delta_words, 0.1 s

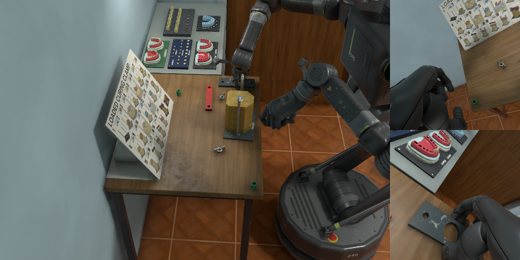R 150 1204 1524, 0 100 2, 8 -2 100, 51, tips 15 13 124, 24 78 125, 6 79 125, -10 40 65, -21 40 59. L 231 965 993, 0 100 0, 99 0 15, 18, tips 17 -24 107, 17 -70 107, 6 -44 74, -10 -40 66, -21 -39 59. Base. Camera 1219, -2 70 71, 100 3 0

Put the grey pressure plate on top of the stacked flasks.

R down 2 away 1 tipaway 0 close 17t502526495i499485498m500486497r500500495l501501497 L right 0 open 1t500500500i500500500m500500500l500500500 B500500500
